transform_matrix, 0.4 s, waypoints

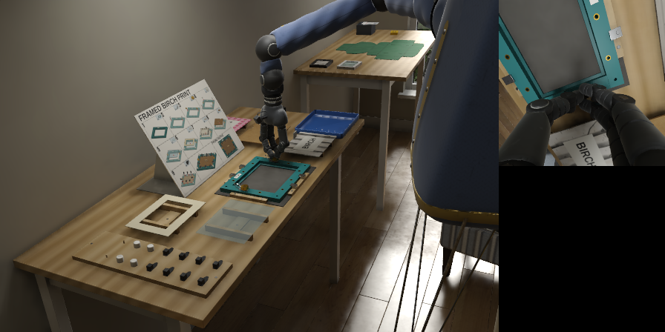R 601 -544 54, 0 0 -100, 80 -60 0, 0, tips 0 -8 176, 15 5 177, -15 5 177. Base. Camera 228 1042 773, 26 -87 -43, -96 -26 -6
matrix: 0.604 0.797 -0.005 0.601 0.797 -0.604 0.001 -0.544 -0.002 -0.005 -1.000 0.054; gripper: 0.000; thumb: 0.000 -0.008 0.176; index: 0.015 0.005 0.177; middle: -0.015 0.005 0.177
base: 0.000 0.000 0.000

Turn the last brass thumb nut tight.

matrix: 0.613 0.790 -0.007 0.601 0.790 -0.613 0.004 -0.543 -0.001 -0.008 -1.000 0.054; thumb: 0.000 -0.006 0.175; index: 0.015 0.005 0.178; middle: -0.015 0.005 0.178
